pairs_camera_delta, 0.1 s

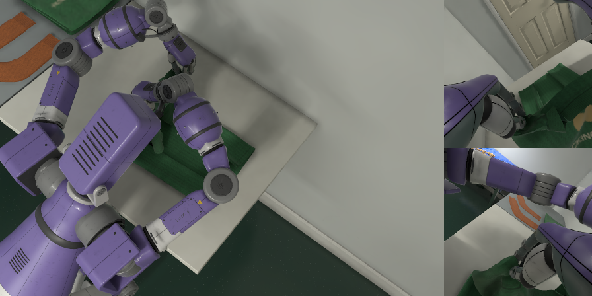R -236 -113 1707, -11 49 86, -81 -55 20, 0, tips 17 43 122, 22 59 126, 5 57 125, -13 51 122. L -137 -239 1798, -12 49 86, -83 -52 19, 0, tips 17 -46 122, 22 -58 126, 4 -53 124, -13 -50 122. Base. Camera 2507, 11 -49 -86

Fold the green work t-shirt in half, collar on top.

R: position x=+17 y=+20 z=+9 rotation rx=-0.1 ry=+0.5 rz=+0.9 grip=+1 thumb thumb_x=+2 thumb_y=+23 thumb_z=-11 index index_x=-2 index_y=-19 index_z=-9 middle middle_x=+0 middle_y=-10 middle_z=-5 ring ring_x=+0 ring_y=+1 ring_z=+0 | L: position x=+13 y=+23 z=+7 rotation rx=+0.0 ry=-0.5 rz=-0.9 thumb thumb_x=+2 thumb_y=-23 thumb_z=-12 index index_x=-2 index_y=+20 index_z=-8 middle middle_x=+0 middle_y=+7 middle_z=-3 ring ring_x=+0 ring_y=-1 ring_z=+0 | base forward=+0 left=+0 turn_left=+0.0
